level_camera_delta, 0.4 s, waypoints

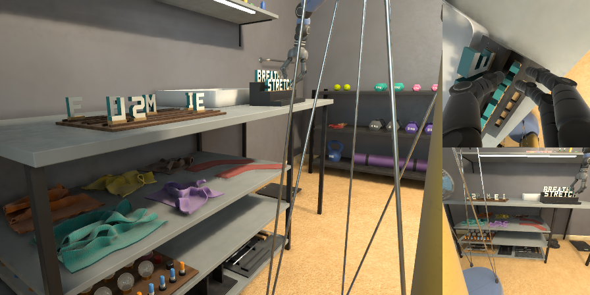R 406 -22 1711, -14 98 13, 98 15 -11, 30, tips 0 -35 177, 15 26 178, -15 7 176. Base. Camera 906, 0 21 98, 100 2 0

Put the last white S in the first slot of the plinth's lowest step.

R495481495499499500501t500500500i500500500m500501500 B500500500
